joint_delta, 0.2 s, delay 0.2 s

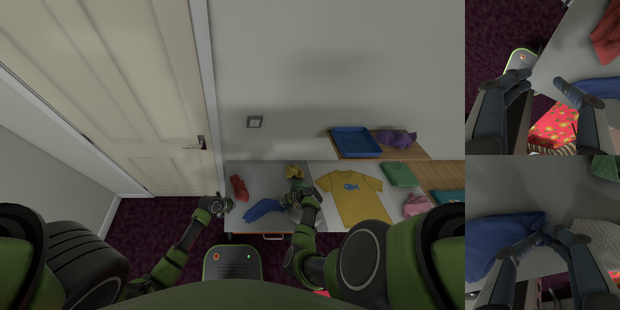R joints 30 -3 79 38 -90 69, 393 -327 828, 0 0 -100, -24 -97 0, 0, tips 0 -5 145, 12 7 146, -12 7 147. L joints -27 -18 104 28 -56 134, 345 36 894, 0 -1 -100, 44 -90 0, 34, tips 0 26 146, 12 -25 147, -12 -25 147. Torso joints 802. Base. Head 0 55. Camera 104 -1 1798, 57 0 -82, 0 -100 0

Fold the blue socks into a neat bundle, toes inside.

R514506490517487487500t500531479i500477488m500474485 L453514477472530553499t500501500i500500500m500500500 B500500500
